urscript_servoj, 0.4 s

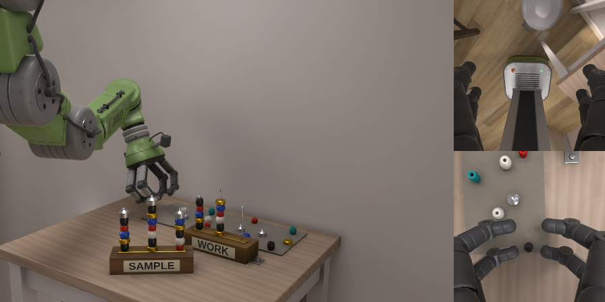R joints 19 11 36 54 100 142 -39, 467 -435 865, -30 -32 -90, -74 67 1, 27, tips 18 -22 131, 18 22 131, -18 21 131, -18 -21 131. L joints -29 -13 87 38 119 148 -122, 460 -10 987, 0 0 -100, 0 -100 0, 126, tips 18 74 147, 18 -74 147, -18 -74 147, -18 74 147. Torso joints 742. Base. Camera -658 -377 1253, 96 -18 -23, -18 -98 3
servoj([0.3307, 0.1913, 0.6219, 0.9412, 1.7445, 2.4729, -0.6807]) # right
rq_move(200) # right
set_thumb([0.018, -0.022, 0.131]) # right
set_index([0.018, 0.022, 0.131]) # right
set_middle([-0.018, 0.021, 0.131]) # right
set_ring([-0.018, -0.021, 0.131]) # right
servoj([-0.5019, -0.2210, 1.5238, 0.6679, 2.0842, 2.5902, -2.1253]) # left
rq_move(0) # left
set_thumb([0.018, 0.074, 0.147]) # left
set_index([0.018, -0.074, 0.147]) # left
set_middle([-0.018, -0.074, 0.147]) # left
set_ring([-0.018, 0.074, 0.147]) # left
set_torso([0.742])
set_base([0.000, 0.000, 0.0000])

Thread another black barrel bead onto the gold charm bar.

servoj([0.3274, 0.2065, 0.5850, 0.9500, 1.7815, 2.4362, -0.6414]) # right
set_thumb([0.018, -0.021, 0.131]) # right
set_middle([-0.018, 0.021, 0.130]) # right
servoj([-0.5014, -0.2197, 1.5233, 0.6666, 2.0846, 2.5907, -2.1260]) # left
